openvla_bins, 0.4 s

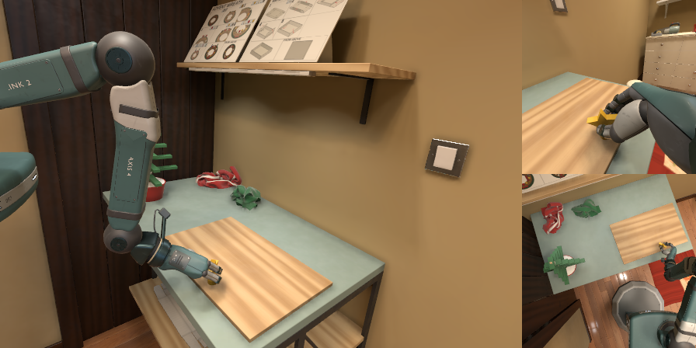R -126 248 731, 35 49 80, 83 23 -51, 17, tips 15 31 124, 21 63 125, 4 63 126. Base. Camera 520, 8 -95 -30

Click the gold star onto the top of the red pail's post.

128 128 128 128 127 128 0 128 131 128 128 120 128 128 120 127 128 128 128
